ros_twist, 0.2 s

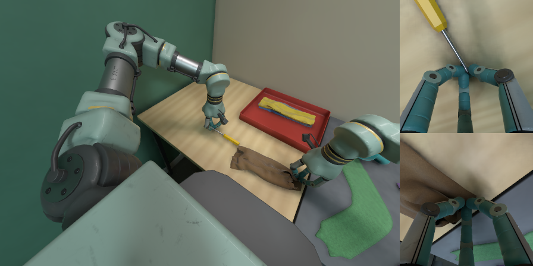R 453 -109 15, 0 1 -100, 26 -97 0, 3, tips 0 -12 147, 7 4 146, -7 4 146. L 448 279 15, 0 0 -100, -100 -3 0, 3, tips 0 12 146, 7 -7 145, -2 -6 143. Base. Camera 83 51 482, 49 41 -77, 64 -77 0

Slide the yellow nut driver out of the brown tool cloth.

right_twist: {linear: {x: 0.000, y: 0.000, z: 0.000}, angular: {x: 0.00, y: 0.00, z: 0.00}}
right_gripper: {position: 0.001}
right_thumb: {thumb_x: 0.000, thumb_y: 0.000, thumb_z: 0.000}
right_index: {index_x: 0.000, index_y: 0.000, index_z: 0.000}
right_middle: {middle_x: 0.000, middle_y: 0.000, middle_z: 0.000}
left_twist: {linear: {x: 0.002, y: 0.065, z: 0.001}, angular: {x: 0.00, y: 0.00, z: 0.00}}
left_gripper: {position: 0.027}
left_thumb: {thumb_x: 0.000, thumb_y: 0.000, thumb_z: 0.000}
left_index: {index_x: 0.000, index_y: 0.000, index_z: 0.000}
left_middle: {middle_x: 0.000, middle_y: 0.000, middle_z: 0.000}
cmd_vel: {linear: {x: 0.000, y: 0.000}, angular: {z: 0.00}}
